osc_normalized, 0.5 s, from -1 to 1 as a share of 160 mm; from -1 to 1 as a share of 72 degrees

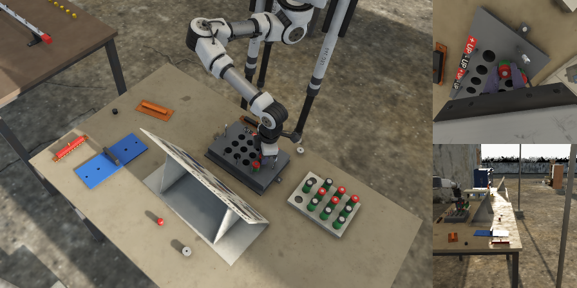R 672 87 869, 0 0 -100, 87 50 0, 25. Base. Camera 1340 180 1839, -54 -22 -81, -42 91 3

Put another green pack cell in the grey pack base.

[0.000, -0.001, -0.019, 0.000, 0.000, 0.000, 0.28, 0.000, 0.000, 0.000]
